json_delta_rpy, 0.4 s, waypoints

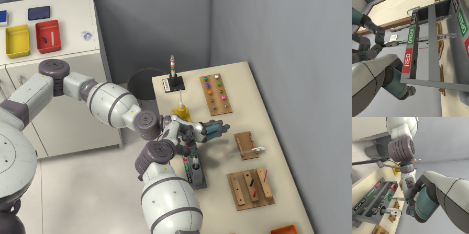R 719 86 956, 75 -6 -66, 14 99 7, 0, tips 24 47 133, 27 68 136, 9 54 85. L 837 145 912, 97 11 -23, -22 84 -50, 6, tips 21 -39 153, 24 -77 155, 9 -54 93. Base. Camera 416 -693 2241, 17 56 -81, 94 -34 -3

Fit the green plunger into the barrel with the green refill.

{"right": {"position": {"x": 1.4, "y": -0.1, "z": 3.4}, "thumb": {"thumb_x": 0.2, "thumb_y": 1.6, "thumb_z": -0.4}, "index": {"index_x": 0.3, "index_y": -3.1, "index_z": -2.0}, "middle": {"middle_x": 0.0, "middle_y": 0.0, "middle_z": -0.1}}, "left": {"position": {"x": 0.2, "y": 0.0, "z": -0.1}, "grip": 0.06, "thumb": {"thumb_x": 0.2, "thumb_y": -0.3, "thumb_z": 0.0}, "middle": {"middle_x": 0.0, "middle_y": 0.0, "middle_z": 0.1}}, "base": {"forward": 0.1, "left": 0.0, "turn_left": 0.0}}
